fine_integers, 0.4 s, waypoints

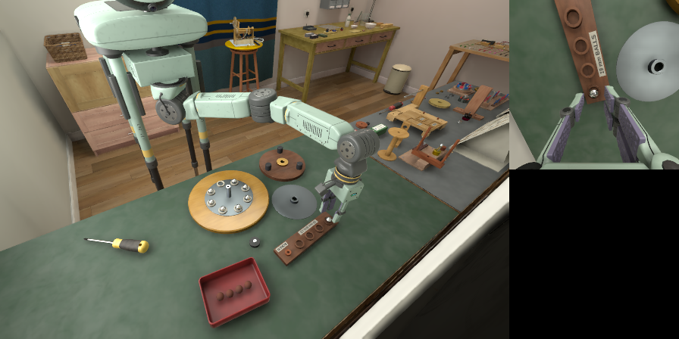R 864 227 63, 0 0 -100, -98 19 0, 34. Base. Camera 1083 -218 619, -61 43 -67, 56 83 2
86364,22700,6339,19937,-24274,31,3359,0,0,0

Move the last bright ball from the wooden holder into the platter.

86451,22554,3839,19925,-24274,11,3360,14,0,0
